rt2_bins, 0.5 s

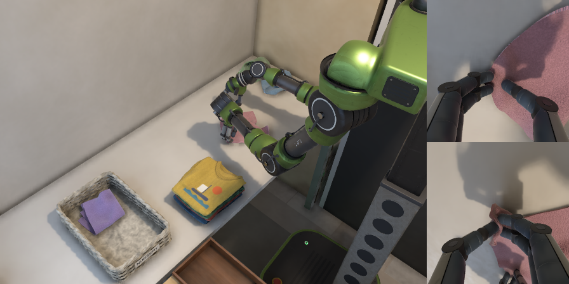R 676 -138 867, 21 16 -97, -78 -57 -26, 0, tips 0 -7 142, 12 8 144, -12 8 144. L 564 -16 838, -1 1 -100, 5 -100 -1, 11, tips 0 14 143, 12 -15 145, -12 -14 145. Base. Camera -140 978 2050, 44 -54 -72, -77 -64 1

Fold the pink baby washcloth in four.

0 128 128 128 128 128 128 255 128 128 128 128 128 128 128 128 128 128 128 128 128 128 128 255 128 118 125 128 135 126 128 135 126 128 128 128
